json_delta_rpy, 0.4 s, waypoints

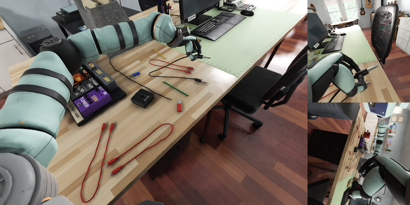R 442 -367 270, 73 23 -65, -30 95 0, 14, tips 14 21 90, 14 58 92, 5 37 62. L 680 133 162, -6 -56 -83, -99 11 0, 3, tips 14 -28 90, 16 -48 91, 6 -38 53. Base. Head 28 38. Camera 188 39 484, 53 36 -76, 45 -89 -11

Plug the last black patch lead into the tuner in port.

{"right": {"position": {"x": 0.1, "y": -0.1, "z": -0.1}, "rotation": {"roll": 0.0, "pitch": -0.1, "yaw": 0.0}, "thumb": {"thumb_x": -0.1, "thumb_y": -0.1, "thumb_z": 0.3}, "index": {"index_x": 0.1, "index_y": 0.3, "index_z": 0.3}}, "left": {"position": {"x": 8.2, "y": 12.9, "z": 30.7}, "rotation": {"roll": -0.4, "pitch": -2.8, "yaw": 2.9}, "grip": 0.00, "thumb": {"thumb_x": 2.5, "thumb_y": -16.5, "thumb_z": -8.5}, "index": {"index_x": 4.0, "index_y": 17.0, "index_z": -13.0}, "middle": {"middle_x": 0.0, "middle_y": 0.8, "middle_z": 0.6}}}
